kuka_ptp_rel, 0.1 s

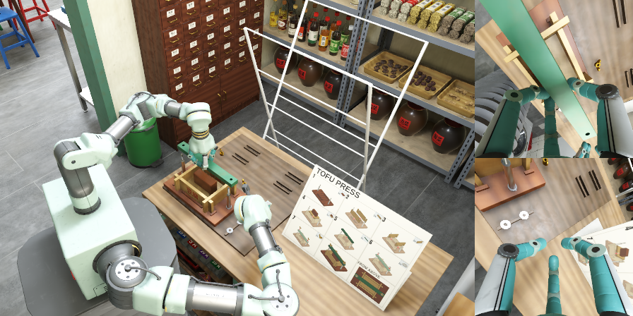R joints 81 41 -79 121 -139 85 -82, 519 -86 144, 42 36 -83, 72 -69 7, 29, tips 0 -22 146, 19 11 147, -19 11 147. L joints 88 43 -72 113 -138 134 37, 457 205 184, 4 2 -100, 96 28 4, 23, tips 0 32 146, 6 -12 141, -6 -12 140. Torso joints 351. Base. Camera 17 -775 1243, 37 62 -69, 86 -51 1

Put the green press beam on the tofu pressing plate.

R: GRIP(28.5)
L: PTP_REL {A1 -0.10, A2 0.02, A3 -0.31, A4 0.18, A5 -0.25, A6 -0.14, A7 0.15}
L: GRIP(8.2)
L: SET_index({index_x 1.1, index_y 0.1, index_z 0.1})
L: SET_middle({middle_x -0.9, middle_y 0.1, middle_z 0.1})
